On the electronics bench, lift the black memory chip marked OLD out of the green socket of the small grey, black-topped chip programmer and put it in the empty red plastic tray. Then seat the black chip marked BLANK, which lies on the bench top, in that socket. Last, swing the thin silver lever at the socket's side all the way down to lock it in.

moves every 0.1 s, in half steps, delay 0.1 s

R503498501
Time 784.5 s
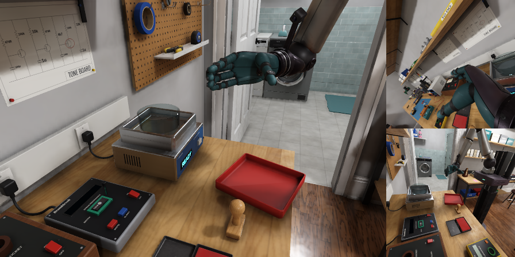C527 R523531369468512406405491531096t515488623i521606624m504606625r487607622l472604602e588448390

Rm500498500
Ri498500500m500481499r500489501l500498501
Ri496500500m500456485r500458494l502476507
Ri495500500m502445462r502437467l506446496
Rm502460457r503450448l507439468
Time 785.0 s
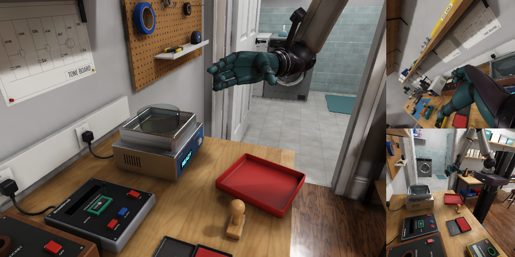C527 R523531370468512406405492531085t515488623i518605624m504571617r487576620l473588608e588448390

Ri498500500m502483470l505462455
Rm501496487l501489465
Rm500499494l500500486
Rt500501500i500499500m500500495r500501495l500502494
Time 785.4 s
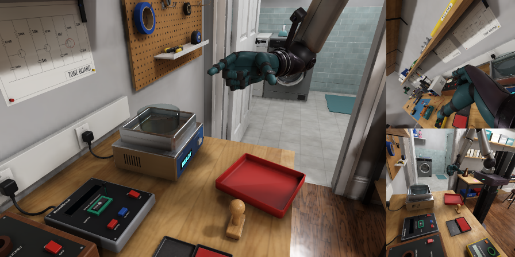C527 R523531370468512406405492531072t515488623i515605624m506544578r490539571l478538564e588448390

R494506497504500500500t500512501i500489501
R481514495512502500500t500514501i500487501
R460528490524502502500t500513499i500485495
R441538485536504503500t500511493i500486487
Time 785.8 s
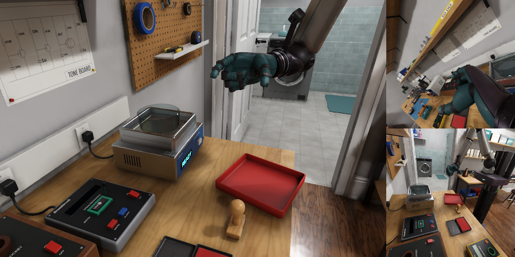C527 R520533369468517407405490531050t515502624i516590624m506544574r490540566l479539560e587448389

R430548482544506501500t500513485i500487484
R423552481548508500500t501510484i501490488
R422554480548510500500t501511489i501490495
R422554480549510498500t501511496i501491499
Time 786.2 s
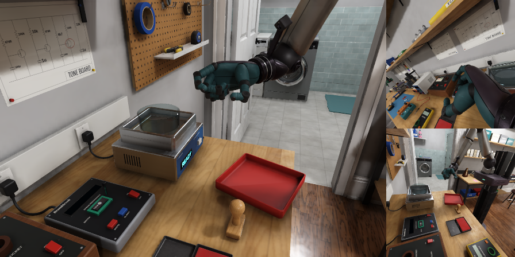C527 R507542366465539415407481530027t516516608i516574608m506544574r490540566l479539560e582450384

R422552480548512496500t501512499i501492500
R422552480549512493500t501509500i501495500
R422552480547514490500t500502500i500499500
R422552480548514487500t500498499i501495498m500500499r500500498l500500499
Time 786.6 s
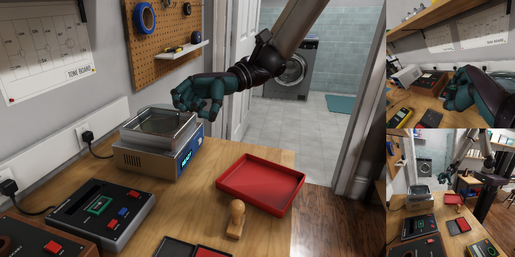C527 R494552364462561431408476530012t517528607i517566608m506544574r490540566l479539560e577452376

R425552480547514485500t500499500i500497500m500500501r500500499
R425550480546514483500t500502499i500498500m500500501
R427550481544514480500i500499500r500500501l501500500e468526419
R427550481545514477500t500507497i501493497m500500498r500500499l501500499
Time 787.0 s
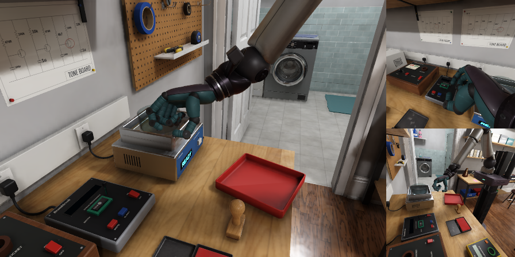C527 R482561361464580451408477531010t517528606i518564608m506543575r490540565l479540559e572455365

R428548483544512476500t500501500i500499500m500500499r500500501l500500501
R430546482543512474500t501504499i501497499m500500499r500500499l500500499
R430544482541510475500t500498502i499504502m500500501r500500501l500500501
R431544484540510473500
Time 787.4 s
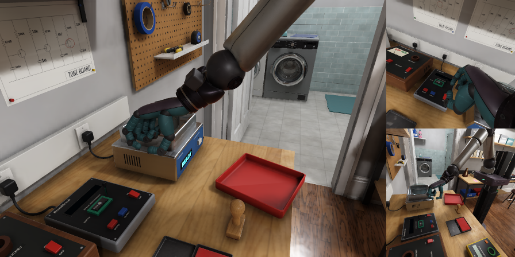C527 R470570359474593474407483532005t518532605i518561607m506543573r490540565l479540559e567461354

R433546483542510472500t500498501i499503501
R433546483541508470500
R434544484541508470500
R435544486538506470500
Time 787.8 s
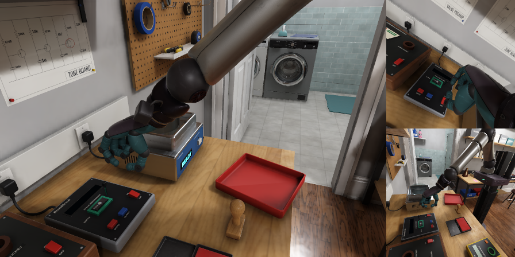C527 R459578357489599496406491533008t518530606i518564608m506543574r490540566l479539560e560472351

R444538490533506472500
R458530491527504478500
R472520495519504485500
R479514496513502490500
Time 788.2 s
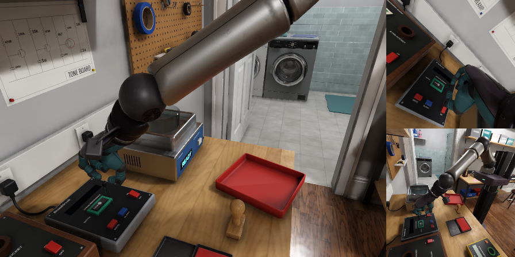C527 R451584356503599513406499535008t518530606i518564608m506543574r490540566l479539560e554488350

R487510498508500493500
hold
R500502500502500499500
hold
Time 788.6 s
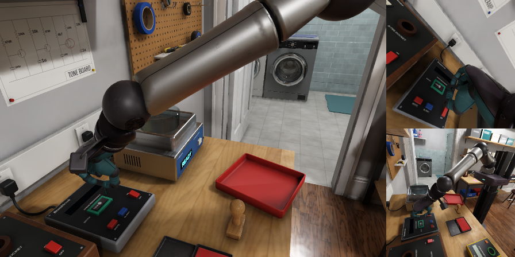C527 R450585355506598516406500535008t518530606i518564608m506543574r490540566l479539560e552493350

hold
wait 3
R505496502
hold
hold
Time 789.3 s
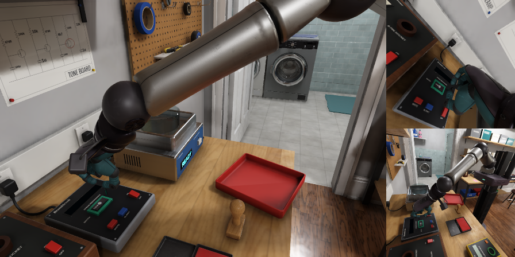C527 R450585355506598516406500535008t518530606i518564608m506543574r490540566l479539560e552493350

hold
R503498501
R499506498
R495516496
R490530494
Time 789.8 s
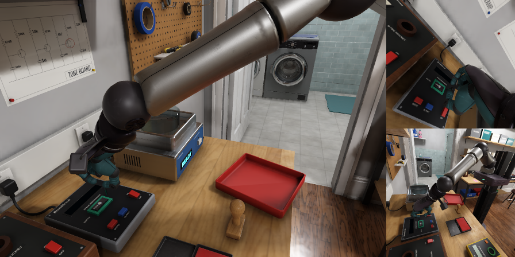C527 R449586355506598516406500535008t518530606i518564608m506543574r490540566l479539560e552494350

R487538493
R486540492
R489538492
R494532494
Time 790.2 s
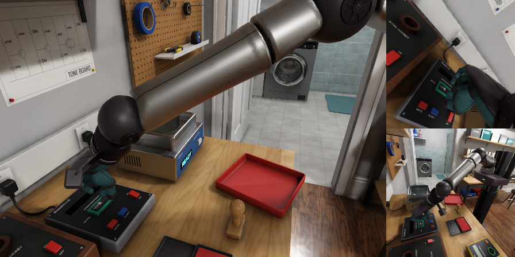C527 R447592354506598516406500535008t518530606i518564608m506543574r490540566l479539560e550502349

R499526498
R501520502
R503518501
R503514501
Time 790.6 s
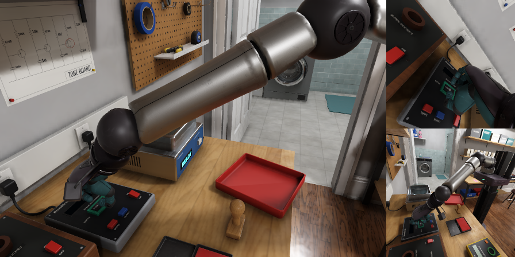C527 R446597353506598516406500535008t518530606i518564608m506543574r490540566l479539560e550507349

R503510501
hold
hold
hold
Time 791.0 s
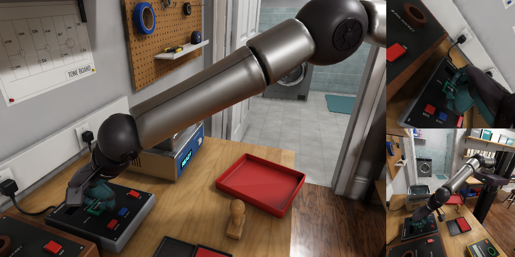C527 R446598353506598516406500535008t518530606i518564608m506543574r490540566l479539560e550508349

Rt500505500i501495500
hold
R504500503i501495500
Rt500499500i500499500
Rt500500499i500498499m500500499r500500499l500500499
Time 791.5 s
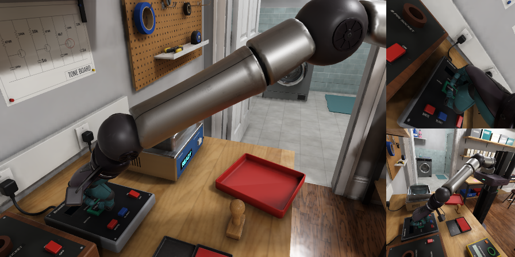C527 R446598353506599516406500535004t517533607i518560608m506543574r490540566l479539560e550508349

Rt500502498i500497498m500500497r500500497l500500497
hold
Rt500504498i500496499m500500497r500500497l501500497
Rm500500497r500500497l501501498
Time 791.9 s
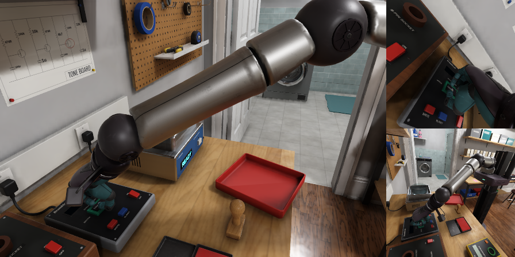C527 R446598354506599516406500535004t517533606i518560607m506543571r490540563l479540557e550509349

Rm500500497r500500497l501501498
Rm500500497r500500497l500500498
hold
Rm500500497r500501498l500500498
hold
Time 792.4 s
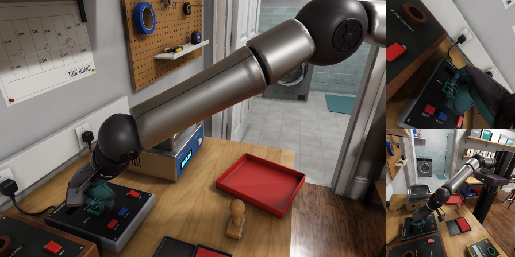C527 R446598354506599516406500535004t517533606i518560608m506543566r491541559l479540553e550509349

hold
Rm500501499r499501499l500501499
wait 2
R504496500
R504492500
R504486500
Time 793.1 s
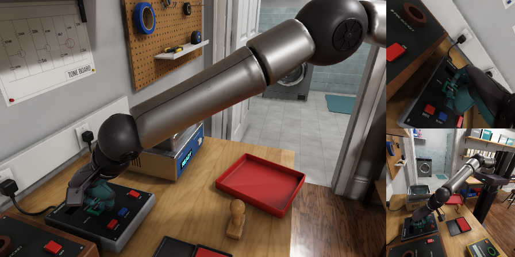C527 R446598354506599516406500535004t517533606i518560608m506544564r490542558l478541552e550508349

R503480501
R503472501
R507466501
R513458499
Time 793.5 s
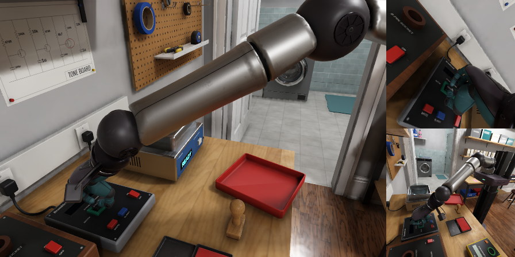C527 R446596353506598516406500535004t517533606i518560608m506544564r490542558l478541552e550506349

R524456498498500501500
R547464501492498507500
R572476510485498511500
R597486517478496514500
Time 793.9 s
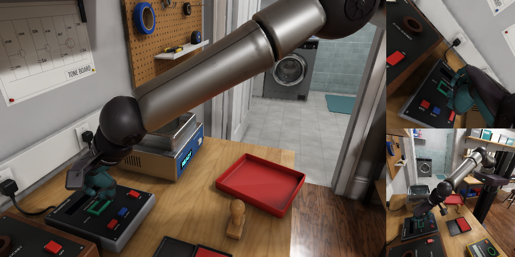C527 R450590353504599514406499535004t517533606i518560608m506544564r490542558l478541552e553492348

R618496523475496516500
R632504527471496518500
R641508531473496517500
R643508534477494515500
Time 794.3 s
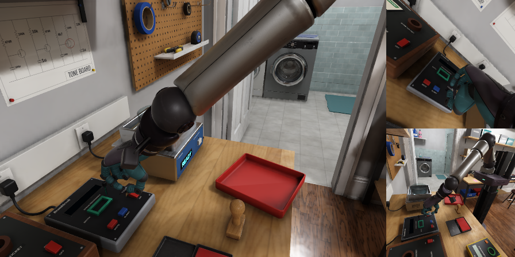C527 R467589356494600501406494533004t517533606i518560608m506544564r490542558l478541552e561475340

R641508538482494513500e541486406
R637506540487494510500
R634508542494496506500
R632508543501496502500
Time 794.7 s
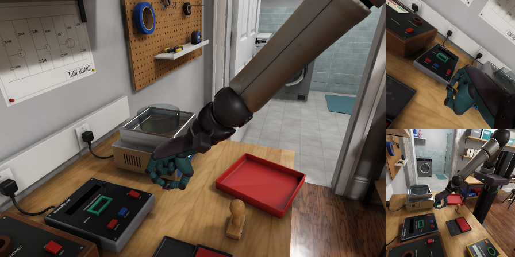C527 R487591360488599491405491531004t517533606i518560608m506544564r490542558l478541552e566473329

R631510541508496498500e521506456
R629512542512494493500e519508457
R629512542518494487500
R626514544522494486500
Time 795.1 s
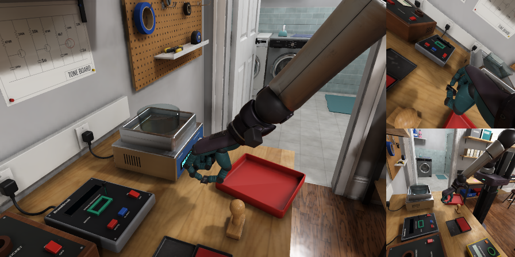C527 R510592368489599494404491528004t517533606i518560608m506544564r490542558l478541552e570475320

R625514547527494483500
R614516548529494482500e516528454
R594514546525496484500e511530462
R573512539520496487500e506528469
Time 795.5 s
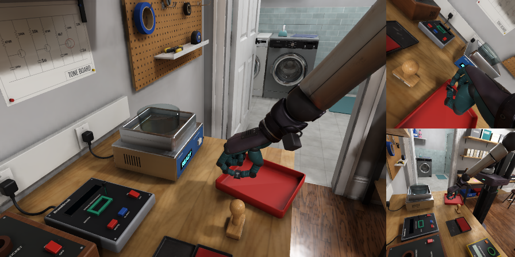C527 R527595375496600507403495524004t517533606i518560608m506544564r490542558l478541552e572477314

R552508531515498489500e503522480
R536506523509498492500e500516488
Re501508493
R511500508
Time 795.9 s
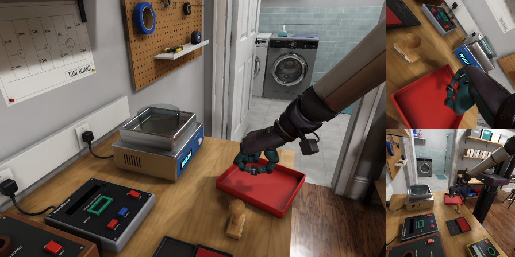C527 R538596381503599517402499522004t517533606i518560608m506544564r490542558l478541552e573482310

hold
hold
hold
R501508502
R501520502
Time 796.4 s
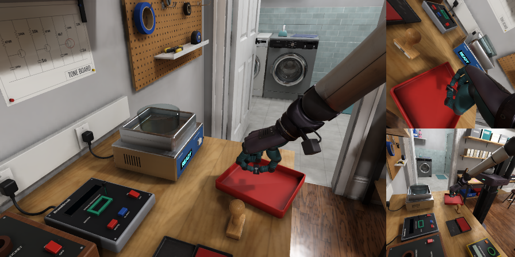C527 R538597381504598517402500522004t517533606i518560608m506544564r490542558l478541552e573482310

R503534501
R502540499
R503538501
R503532501t501503499i501495497r500501499
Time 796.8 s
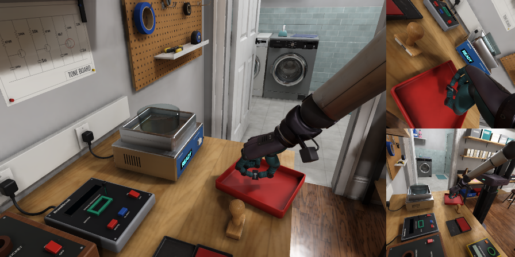C527 R538602381504598517402500522004t517533606i518560608m506544564r490542558l478541552e571486310

R501522502
R503514501
R503508501
hold
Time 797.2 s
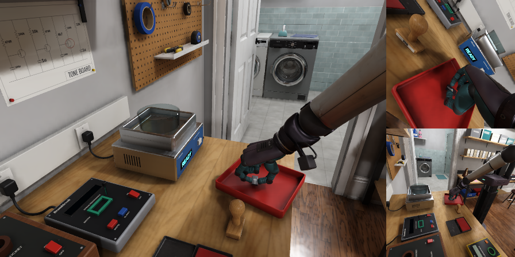C527 R538606381504598517402500522004t518532607i518559607m506544564r490542557l478541552e570491309

hold
hold
Rt500502499i500498499
Rt500500501i500499500
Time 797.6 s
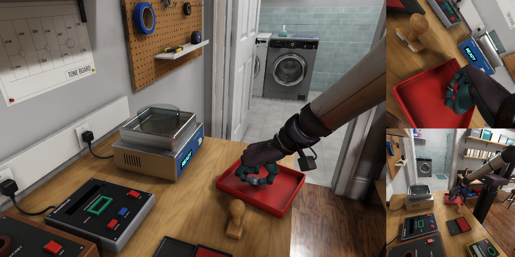C527 R538606381504598517402500522004t518532607i518559607m506544564r490542557l478541552e569492309

Rt500497500i500502500
Rt500495501i499504500
Rt500492500i499509500m500500502r500500502l500500502
Rt499495499m500499506r500498503l501498503
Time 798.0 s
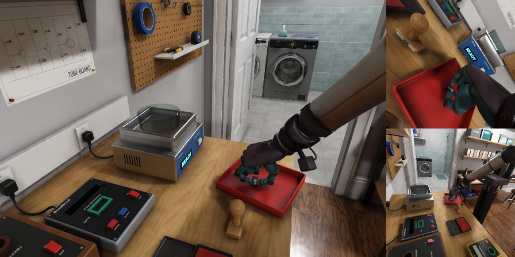C527 R538606381504598517402500522012t518527608i518564608m506544565r490542557l478541552e569492309

Rm500499507r500497504l501498503
Rm500500506r500498504l500499503
Rm500500504r500498503
Rr500500502l500500502
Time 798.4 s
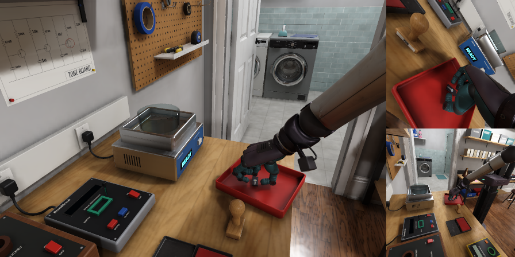C527 R538606381504598517402500522016t517525606i517568608m506543573r490539563l478540556e569492309

Rr500500502
Rm500500501l500500502
Rr500500502
hold
R503498501t499494500i499506500r500501501l501500501
R503492501t499493500i499507500r500501501
R501482502i499506500e506486499
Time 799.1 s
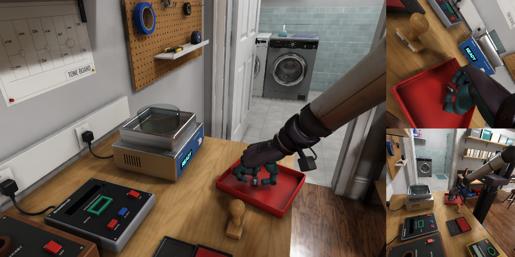C527 R538606381504598517402500522023t516520606i516573608m506543574r490540566l479539559e569492309

R503464505499500503500e509468504
R502448515497500504500e506456515
R503444551492496511500
R503450590486492517500
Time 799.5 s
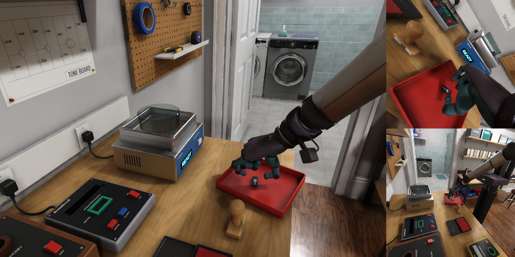C527 R538599383502599516402498521026t516518606i516576608m506543574r490540566l479539559e570486311

R504464626482488521500e415514642
R504474642479484523500e409530673
R505480648478484522500e421538691
R505480648474484519500e440536699
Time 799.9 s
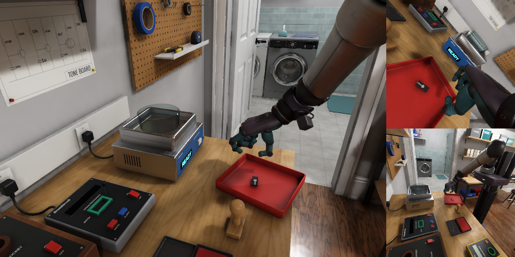C527 R538595401491599507402490516026t516518606i516576608m506543574r490540566l479539559e560488328

R498482648473484513500e462536698
R486484648471482509500e479534688
R468490644470482503500e496538677
R448494637467482498500e508542661
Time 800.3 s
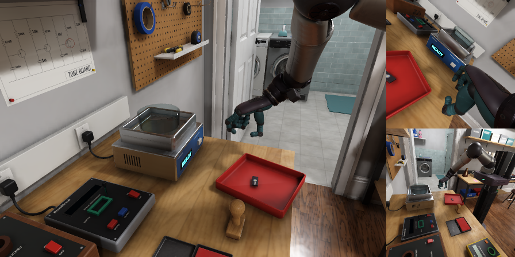C527 R536592424484598491402484508026t516518606i516576608m506543574r490540566l479539559e551493359

R427500623466484492500e516548643
R407504607464484488500e523558634
R392510586464486486500e526566621
R384514567463486484500e534578614
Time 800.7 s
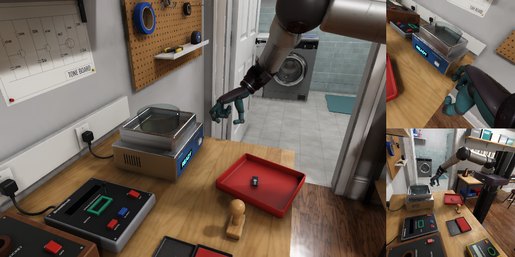C527 R524592443490595470401490501026t516518606i516576608m506543574r490540566l479539559e553500384

R396514547469488485500
R415510532475492489500
R437506519483496491500
R455504509488498495500
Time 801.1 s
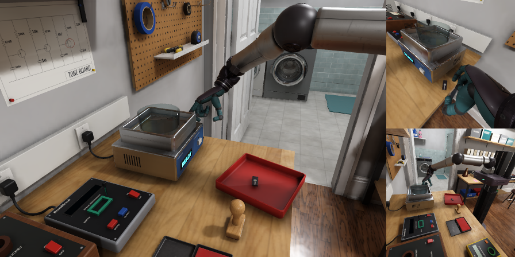C527 R507595451501588453400499495026t516518606i516576608m506543574r490540566l479539559e560514404

R471502505
hold
hold
hold
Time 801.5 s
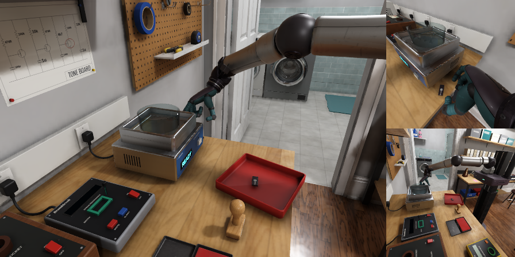C527 R504595452503587450400500495026t516518606i516576608m506543574r490540566l479539559e562518407

R501498497500500500500
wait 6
R501500497
hold
hold
hold
R501506493
R501516486
